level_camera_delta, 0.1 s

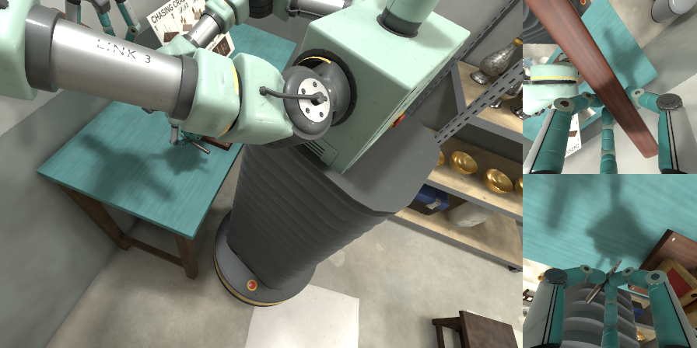R -108 613 500, 11 99 -5, 47 -1 88, 4, tips 0 -15 132, 6 4 132, -5 5 133. L -232 319 469, 0 100 0, -53 0 -85, 27, tips 0 33 147, 11 -11 142, -11 -11 143. Base. Camera 1522, 15 83 54, 98 -18 0

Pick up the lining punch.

R498557497500496502496t500510494i489493491m509489490 L500499501500500500485t500469485i504518496m498520495 B500500500
